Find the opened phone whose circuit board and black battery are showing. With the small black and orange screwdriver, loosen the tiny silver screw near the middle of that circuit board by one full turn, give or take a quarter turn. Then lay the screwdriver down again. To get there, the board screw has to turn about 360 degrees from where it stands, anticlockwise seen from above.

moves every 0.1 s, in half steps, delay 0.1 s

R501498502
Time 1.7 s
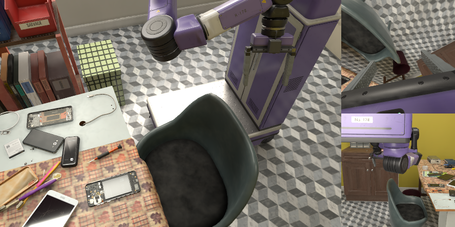C551 R578654402502592460600495495110e498621417

hold
Re498498501
R499498503
Re496494501
Re494490502
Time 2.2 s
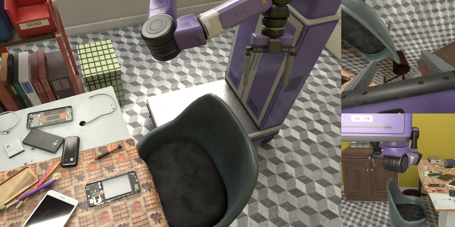C551 R578654402502592461600495495110e497620417

R501498502e495488504
Re495488504
Re493486505
Re493484505
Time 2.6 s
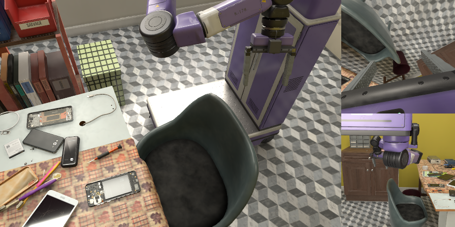C551 R578654402502592461600495495110e496617418

Re493484505
Re493486505
Re493484505
Re494484506
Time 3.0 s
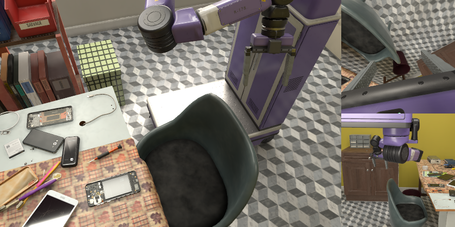C551 R578654402502592460600495495110e495613419

Re494484506
Re494482506
Re494482506
Re494482506
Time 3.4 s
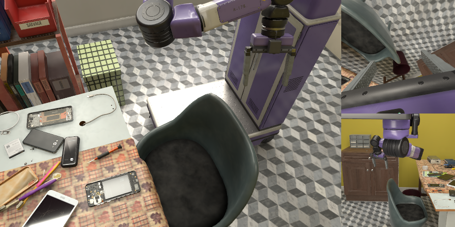C551 R578654402502592461600495495110e494610420

Re496484506
R499496503e498488505
Re497492503
hold
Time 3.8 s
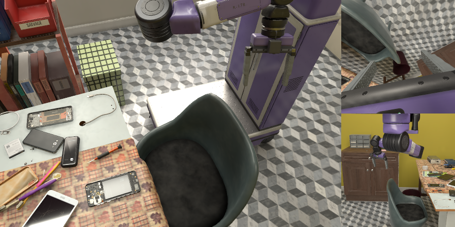C551 R578654402502592461600495495110e493607421

hold
hold
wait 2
R480496497499502496496e475488500
R456498490500506494489e443476501
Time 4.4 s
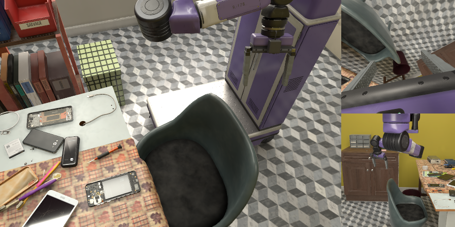C551 R578654402503592460600495495110e491606421

R431502484501510491500e417488510
R415506481500514489493
R405508478500516489500
R403508477501516491492
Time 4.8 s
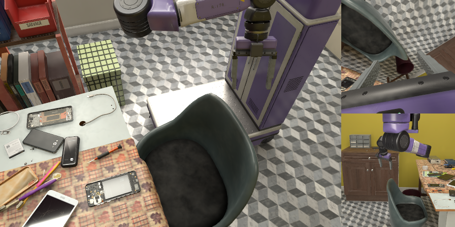C551 R561655398506591460598488486092e471607427

R403510479501516491500
R403510479502516493493
R405512478502518495500
R405514476501518497493
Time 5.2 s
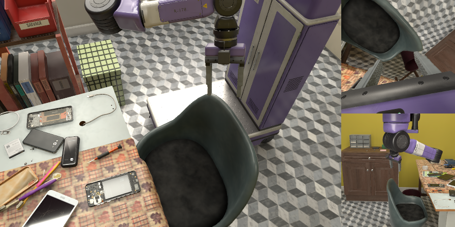C551 R540658393506592460595482474077e451611438

R403516477499520498500
R402518480500520500492
R403518479501522502500
R403520479499522504493
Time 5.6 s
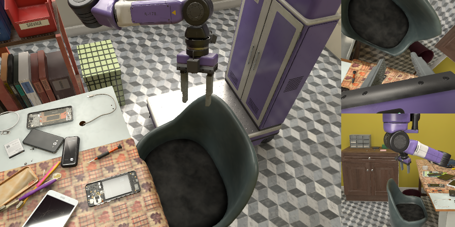C551 R519662388502592460590481460062e439613450

R403524479498524507500
R403526477497524510497
R403528477496526512500
R403532479495526515500
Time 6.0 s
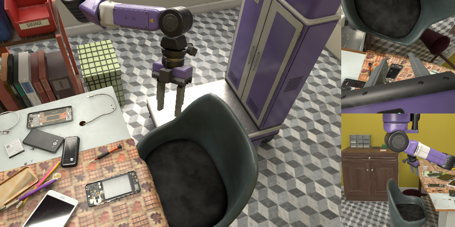C551 R497668383490591460582485445052e433614458

R406534480494528519500
R406536480493530522500
R406538480490530525500
R409540481487530528500e511508494
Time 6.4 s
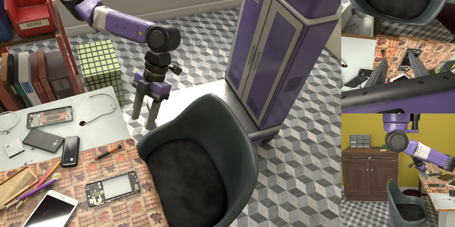C551 R479676379471587460572492431052e432615460

R418540484485528531500
R428536487486526533500
R448526491488520526500
R470514494491512516500
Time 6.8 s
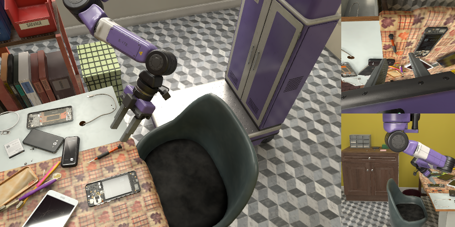C551 R458686375442572462555499416052e436619457

R487506498496506508500
hold
hold
hold
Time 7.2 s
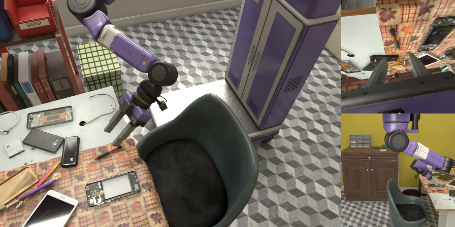C551 R456687375437568462551500414052e438620456

hold
R501496502
R501494504
hold
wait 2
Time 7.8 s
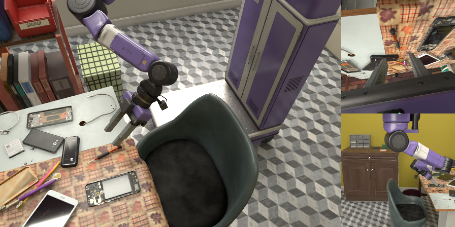C551 R456687375437568462551500414052e437620456

R490504495497500503495
R480512486496498506488
R474516481494498508500
R472518480493500511492
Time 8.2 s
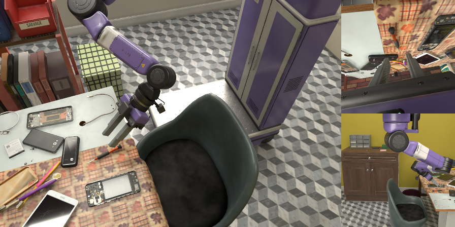C551 R453689373436566461552500415040e438620456

R470524481493500511500
R472526482491498512500
R478528485490498514500
R481530488489498517500
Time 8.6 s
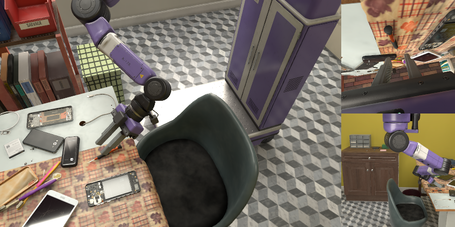C551 R446696368429556457552500415032e441624455

R487528492491498516500
R492522496492500513496
R497518499491500512500
R498512501493498511500
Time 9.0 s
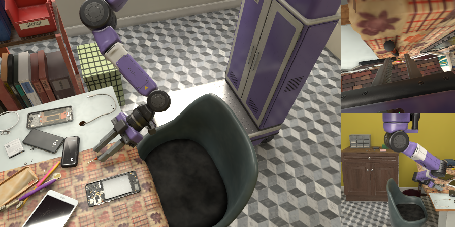C551 R444702366424545453553500415029e447628454

R501504502496498506500
R501498502
hold
R501498502500500500472
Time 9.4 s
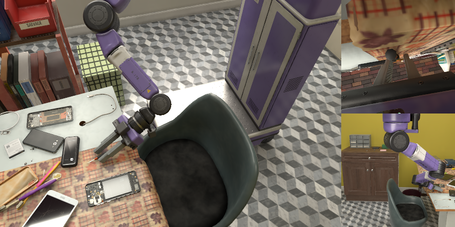C551 R444703366423542451553500415028e448629454

hold
hold
hold
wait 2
R501488502
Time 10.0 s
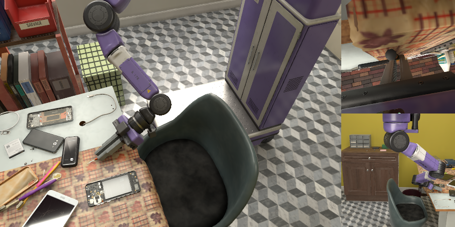C551 R444703366423542451553500415010e448629454

R501480502499502498500
R500478500490508491500
R501480497480516479500
R504476492466526465500e493508515
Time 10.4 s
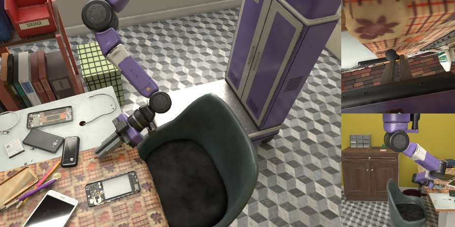C551 R444700366424544453550493413010e446629455

R506470487457534456500
R507470483454538455500
R508472480454540455500
R507474476457542456500
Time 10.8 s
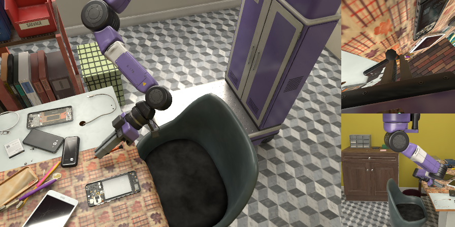C551 R445694363427553457517454413010e447633458

R506474475458544458500
R508476474458548458500
R509478471458548458500e530510483
R506482470461550461500e530504477
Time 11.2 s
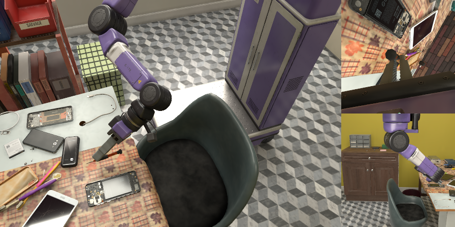C551 R446690357432564463470430435010e453637456

R506484470461552461500e533502473
R506486470461554463500e535498473
R506486470462556465500
R506490470464556464500
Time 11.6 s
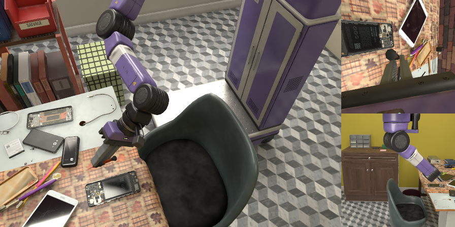C551 R447687350438572469431431477010e461636450

R505492471466558465500
R501494474467560467500
R502496476468562469500
R501500478468562471500
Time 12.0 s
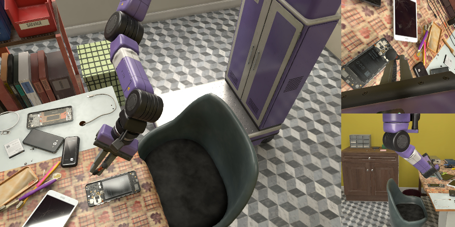C551 R448686343445580476417452528010e469633442

R502504480471564472500
R500506483474566473500
R500506487474566475500
R497510491475568477500
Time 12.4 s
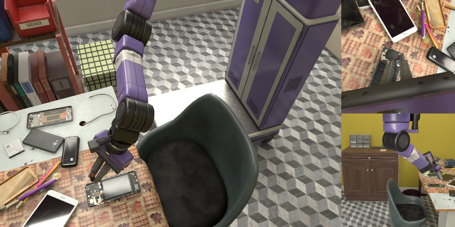C551 R448688339453587484436479573010e476625434

R496512495477566478500
R499510498481554483500
R498508501487540488500
R498502501494522494500
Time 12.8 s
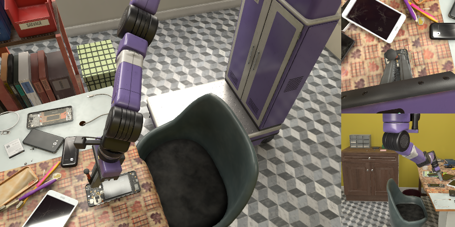C551 R448691337459591490469497595010e479619429

hold
hold
hold
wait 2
R499496503
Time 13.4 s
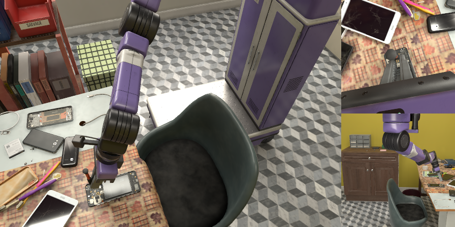C551 R447692337461592491479500598010e481617428

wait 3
R499504504
R499512504
R501512504
R503506501
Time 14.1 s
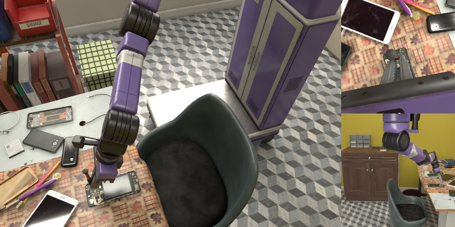C551 R447694338461592491479500598010e481617428

R499502503
hold
hold
R499500503499494498500
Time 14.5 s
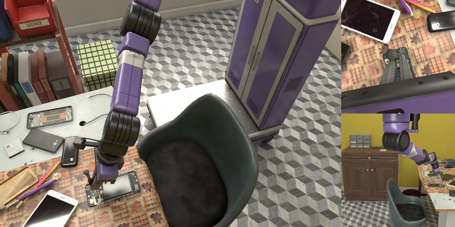C551 R447694338461592491479500598010e481616427

R499500503499486498500
R499500503500482500500
R499500504500480500500
R499500504500478500500
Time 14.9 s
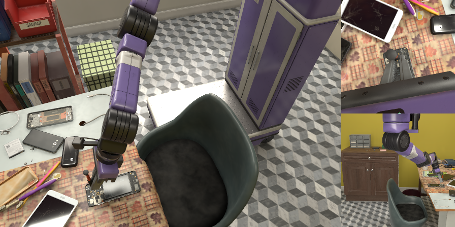C551 R447694337462592488471501596010e479621431

R498500505500476500500e473528526
R499500504500476500500
R499500504500476500500
R499500504500474500500
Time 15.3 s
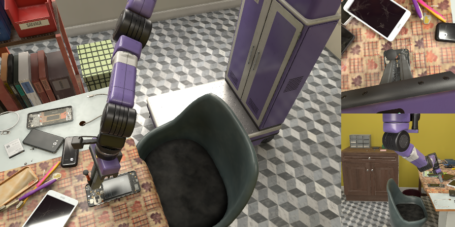C551 R447694338464591480453501588010e473629437

R499500504499470498500
R498500505501468497500
R498500505502466499500
R498500505501464502500
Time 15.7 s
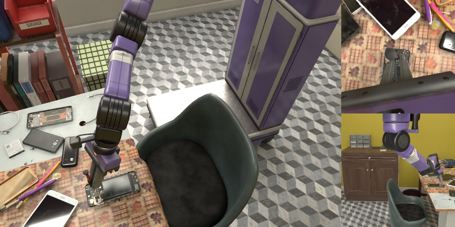C551 R447694338470592474437501577010e469632441

R498500505500462500500
R498500505500462500500
R499500504502462499500
R499500504502462499500
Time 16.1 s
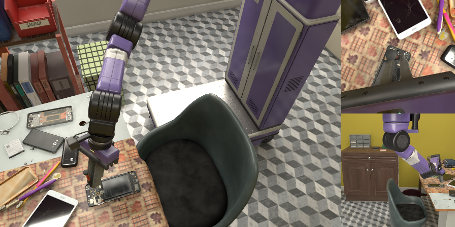C551 R446694338477591466418501557010e465636447

R498500505500462500500
R497500503500462500500
R497500503500462500500
R499500503500462500500
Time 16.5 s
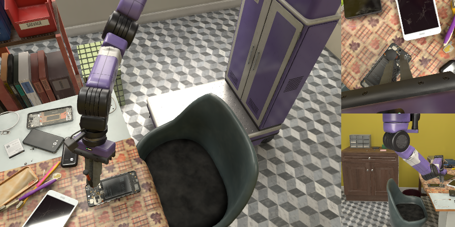C551 R446694339489591461404501529010e460637451

R497500503500462500500
R497500503503462501500
R497500503503462501500
R499502503500462500500
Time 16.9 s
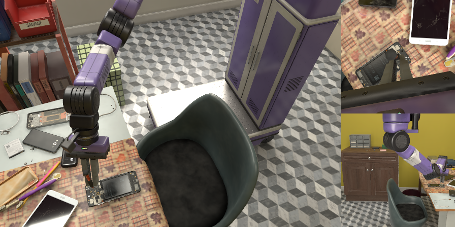C551 R445694339500592460400501500010e457634450

R499502503500462500500
R499500503501462502500
R499500503501464502500
R499500503501468502500
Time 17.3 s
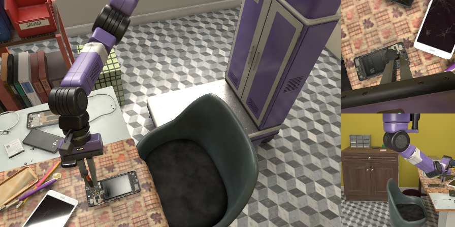C551 R445694339512591461404500472010e455630448

R499500503500472500500
R499500503500474500500
R499500503501474502500
R499500503501476502500
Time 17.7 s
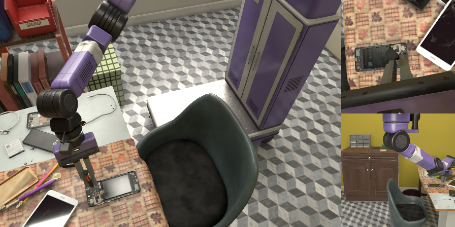C551 R445694338519591464411501455010e454626446

R499500503503478501500
R499502503503480501500
R499502504501484502500
hold
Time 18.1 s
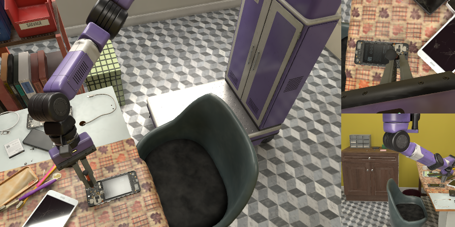C551 R444694338525591468421501439010e456618439

R499500504500496500500
hold
hold
R501494504
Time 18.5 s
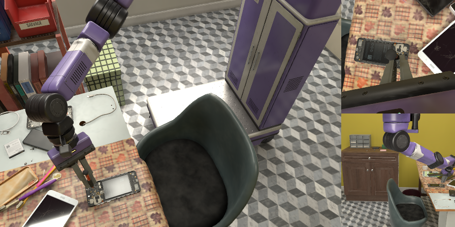C551 R444694338526591468423500437010e456618439

R501488504503504501500
R501486504500518500500
R501490504500534500500e482544540
R503494503500550500500
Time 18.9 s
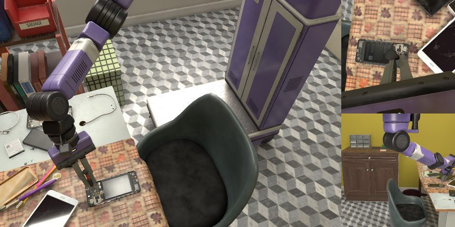C551 R444693339522592467417500445010e453623444

R505494502499560498500
R505496502499564498500
R503494503500566500500
R504494501500566500500
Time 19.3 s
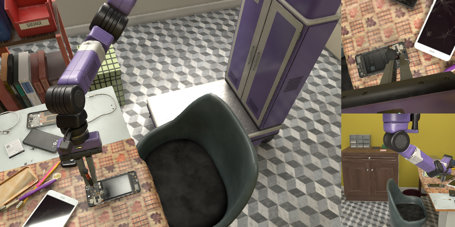C551 R445693339506592461401501486010e455633451

R504496501500566500500
R504496501500568500500
R504496501500568500500
R504498501500566500500
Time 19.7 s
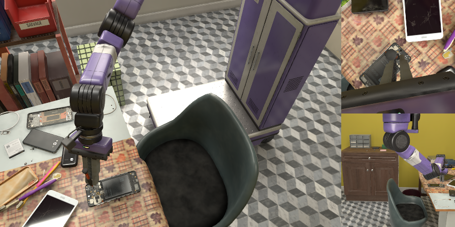C551 R446692339489592462405501530010e460636450

R504498501500566500500
R504498499500566500500
R504496499501566502500
R504498499500566500500
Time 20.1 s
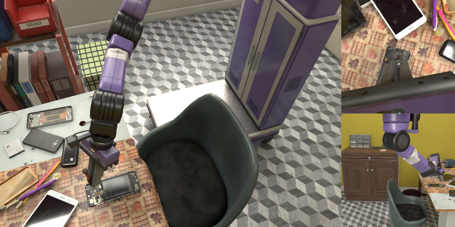C551 R447693338470592474435501576010e470631440

R502498499498564501500
R502498499500552500500
R502498499500538500500
R500498500500520500500
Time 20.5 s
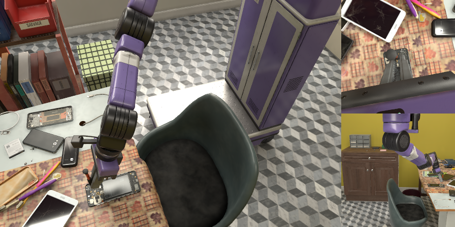C551 R447693338462592489473501596010e479618429

R501502502
R501504502
R501506502498500501500
hold
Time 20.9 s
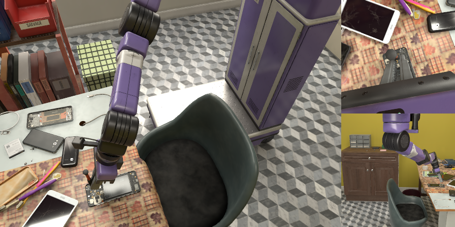C551 R447694338461592491479501598010e481617428

hold
R501502502499492498500
R501502502499486498500
R499500504500482500500
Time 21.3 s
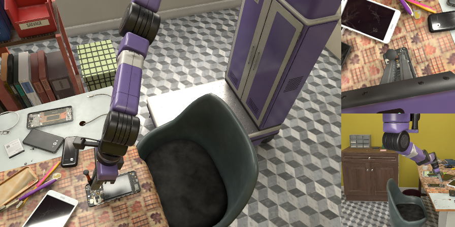C551 R447694337461592489475501597010e479620430

R499500504500478500500
R499500504500476500500
R499500504500478500500
R499500504500478500500
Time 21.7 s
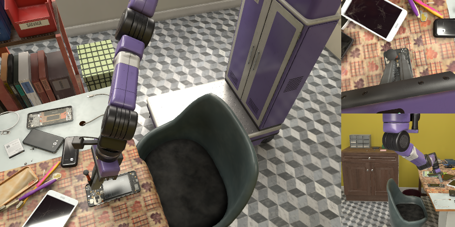C551 R447694338463591483460501592010e475627435

R498500505502474499500e476518521
R498500505502472499500
R500500506500472500500
R500500506500470500500
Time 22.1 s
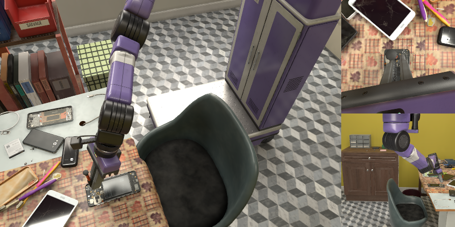C551 R447694338467592477444501583010e470631440

R498500505502466499500
R498500505502464499500
R498500505500462500500
R499500504500462500500
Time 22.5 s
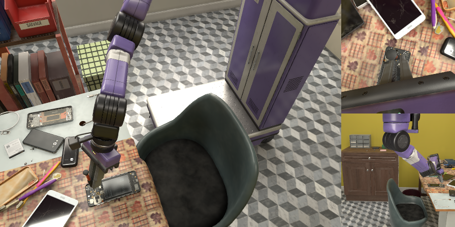C551 R447694338474592469425501566010e466635446

R498500505500462500500
R498502505500462500500
R498502505501462502500
R499502504503462501500
